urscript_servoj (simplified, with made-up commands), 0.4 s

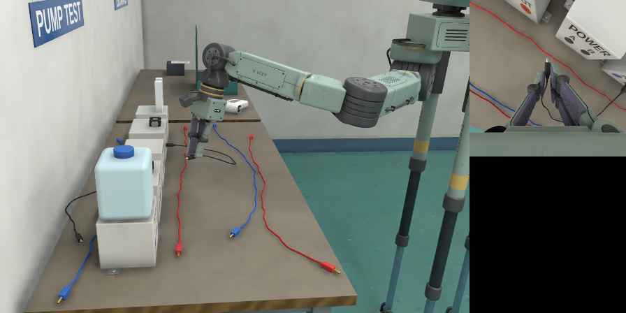R joints -60 90 80 91 102 92 -69, 815 165 94, 23 11 -97, 63 -78 6, 9. Torso joints 570. Base. Camera 700 1271 512, 1 -93 -36, -100 -2 2
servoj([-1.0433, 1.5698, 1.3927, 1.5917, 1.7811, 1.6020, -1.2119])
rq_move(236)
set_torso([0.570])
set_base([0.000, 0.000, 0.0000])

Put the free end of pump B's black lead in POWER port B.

servoj([-1.0153, 1.5758, 1.3919, 1.5998, 1.7444, 1.5762, -0.9490])
rq_move(255)
set_base([0.000, 0.000, 0.0002])
